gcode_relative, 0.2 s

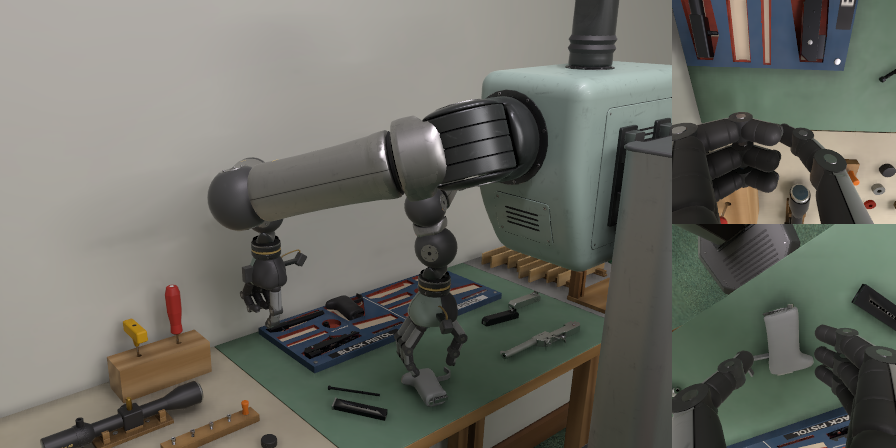R 275 78 82, 1 -1 -100, 42 91 -1, 61, tips 0 -40 145, 23 38 146, 0 38 146, -23 39 146. L 567 258 106, 0 -1 -100, -100 4 0, 0, tips 0 0 145, 23 -11 108, 0 -11 108, -23 -11 109. Base. Camera -517 913 739, 75 -58 -32, -61 -79 0

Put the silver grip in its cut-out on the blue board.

T1 G91 G1 X0.0 Y-1.0 Z-5.7 A0.0 B0.0 C0.0 S61.2
T2 G91 G1 X0.1 Y-0.6 Z0.1
M100 (base) 0.0 -0.2 -0.1
